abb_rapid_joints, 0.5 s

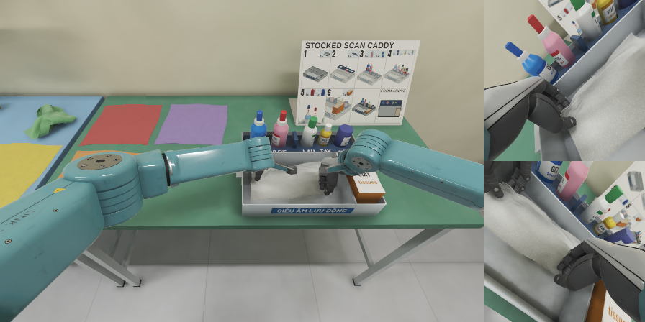R joints 64 47 -79 95 49 -65 53, 503 -247 31, -25 0 -97, 97 0 -25, 8, tips 15 36 124, 22 60 126, 4 58 125. L joints 71 -1 -92 63 31 -66 78, 564 -48 32, 0 0 -100, -100 1 0, 21, tips 15 -28 124, 21 -64 126, 4 -65 125. Torso joints 344. Base. Head 0 49. Camera 133 0 578, 66 0 -75, 0 -100 0
T_ROB_R: MoveAbsJ [63.5,47.4,-78.7,94.9,49.2,-65.1,53.2], vmax, fine, tool0;
T_ROB_R: g_MoveTo 8.3;
T_ROB_R: Set_thumb [15.5,35.9,123.9];
T_ROB_R: Set_index [21.5,60.2,125.8];
T_ROB_R: Set_middle [4.4,58.3,125.4];
T_ROB_L: MoveAbsJ [70.6,-1.3,-91.7,62.6,30.6,-66.0,78.3], vmax, fine, tool0;
T_ROB_L: g_MoveTo 21.1;
T_ROB_L: Set_thumb [14.7,-28.4,124.4];
T_ROB_L: Set_index [21.0,-64.4,125.7];
T_ROB_L: Set_middle [4.1,-64.7,125.2];
Set_torso [344.4];
Set_base [0.0,0.0,0.0];
Set_head [0.0,48.8];

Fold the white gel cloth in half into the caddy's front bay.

T_ROB_R: MoveAbsJ [64.0,49.7,-77.5,100.1,46.2,-66.1,56.3], vmax, fine, tool0;
T_ROB_R: g_MoveTo 16.4;
T_ROB_R: Set_thumb [15.5,30.1,124.5];
T_ROB_R: Set_index [21.5,63.5,125.6];
T_ROB_R: Set_middle [4.4,63.2,125.3];
T_ROB_L: MoveAbsJ [72.4,0.1,-90.3,66.4,31.8,-69.3,77.8], vmax, fine, tool0;
T_ROB_L: g_MoveTo 26.2;
T_ROB_L: Set_thumb [14.9,-26.3,124.3];
T_ROB_L: Set_index [21.0,-67.4,125.5];
T_ROB_L: Set_middle [4.0,-68.9,125.9];
Set_base [0.2,0.0,0.0];
Set_head [-0.2,48.7];
